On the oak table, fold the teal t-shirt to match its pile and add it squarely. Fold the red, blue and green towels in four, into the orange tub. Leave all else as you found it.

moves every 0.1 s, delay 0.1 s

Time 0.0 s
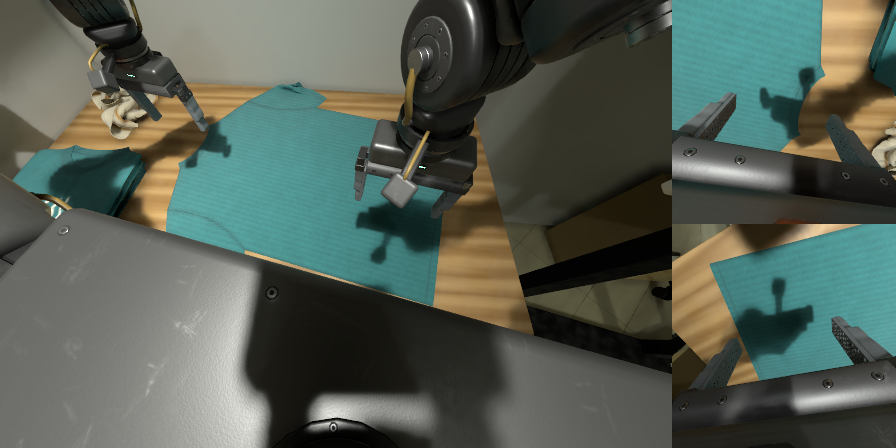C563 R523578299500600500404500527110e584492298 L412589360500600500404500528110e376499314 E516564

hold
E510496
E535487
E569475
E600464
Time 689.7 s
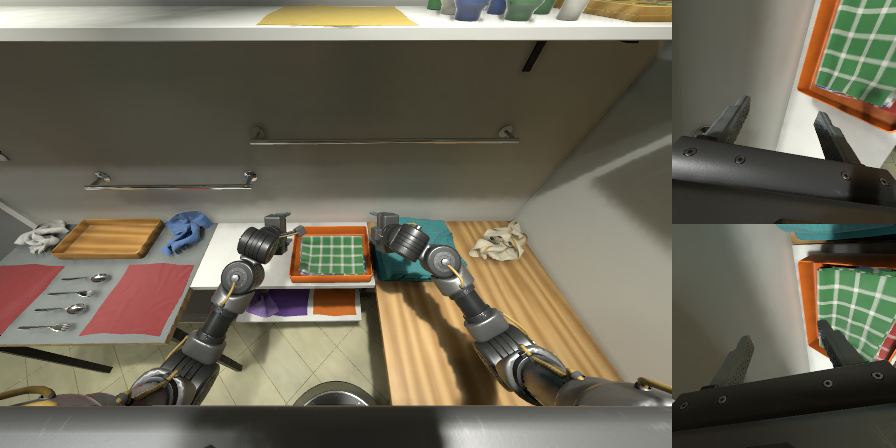C548 R531641375475557578501581441078e590634277 L459641375513558580501581441079e421641269 E500549

R524475477517500500500 L478476475517500500500
R525477471516500500504 L478477470516500501503
R522482474513500500500 L480482473512500501500
R516487481509501500500 L486488480509500500500
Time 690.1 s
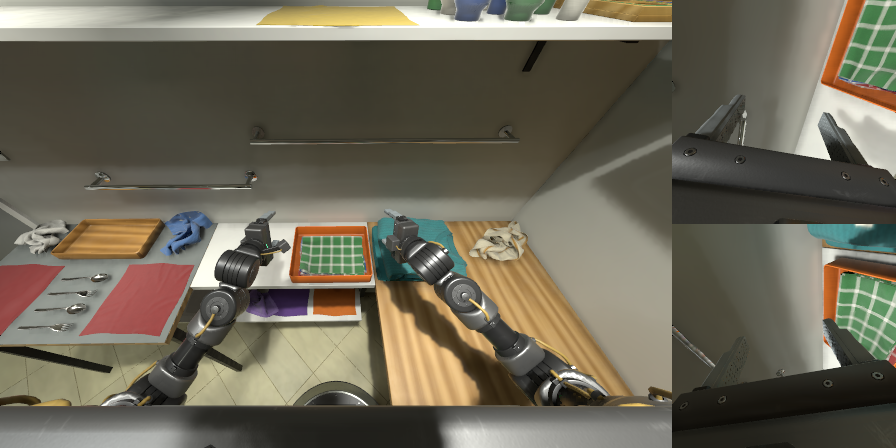C548 R540632366474539588501592460090e603634265 L451632365513539591501592460090e407641257 E500549

R509494492505501500500 L492494491
L496499498
hold
hold
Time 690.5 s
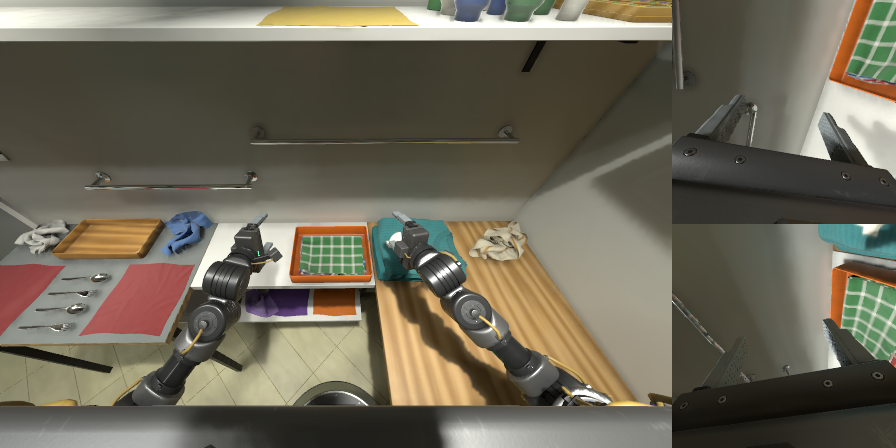C548 R543629362474533591501594466090e606635257 L448629361513534593501594466090e403641250 E500549

R500500499
hold
hold
L501500499
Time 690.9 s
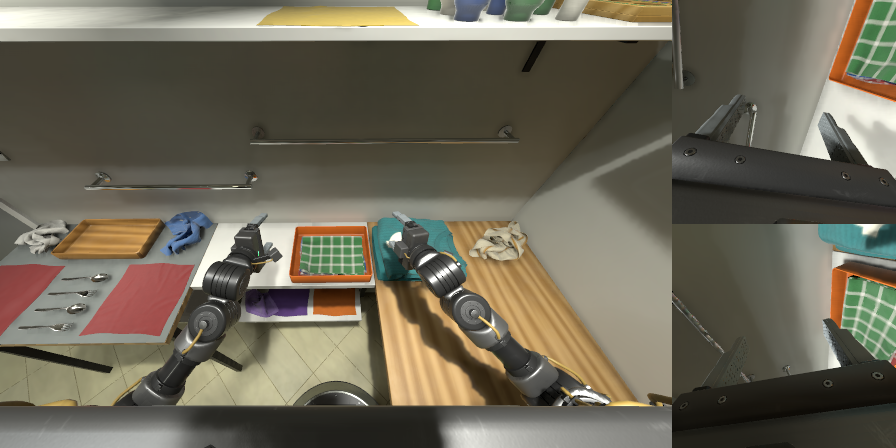C548 R543629362475533591501594466090e606635257 L448629361513534593501594466090e403641250 E500549

hold
hold
L500500500
hold
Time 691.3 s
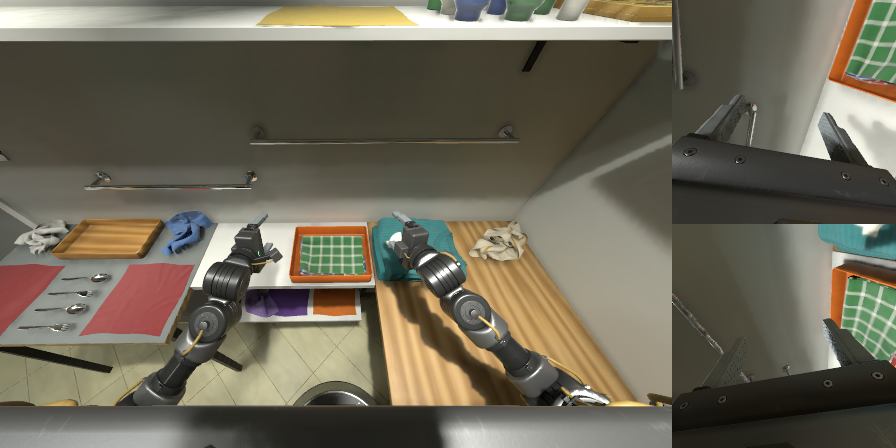C548 R543629362475533591501594466090e606635257 L448629361513534593501594466090e404641250 E500549

hold
hold
hold
hold
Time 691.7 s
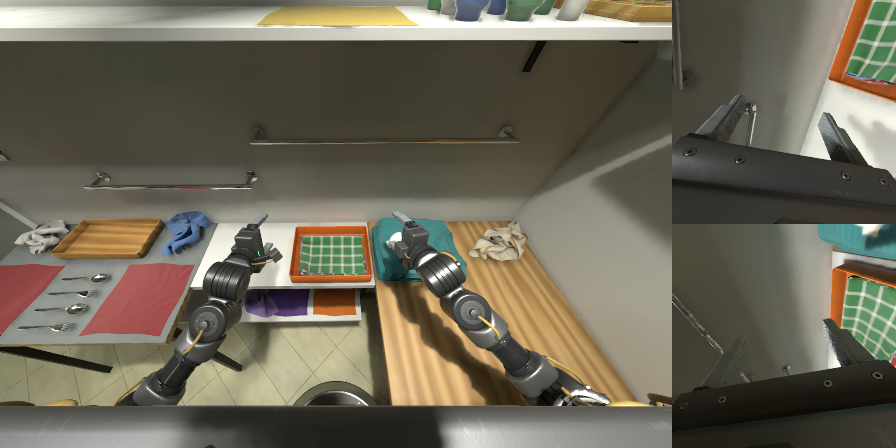C548 R543629362475533591501594466090e606635257 L448629361513534593501594466090e404641250 E500549

hold
hold
hold
hold
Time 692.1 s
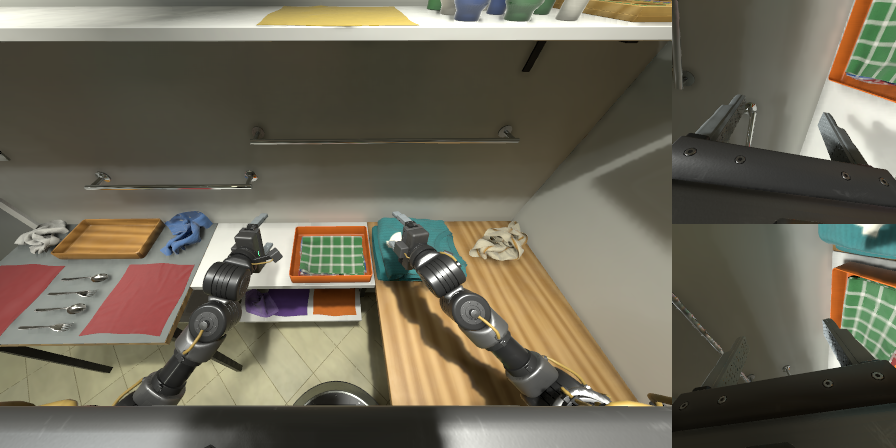C548 R543629362475533591501594466090e606635257 L448629361513534593501594466090e404641250 E500549

done
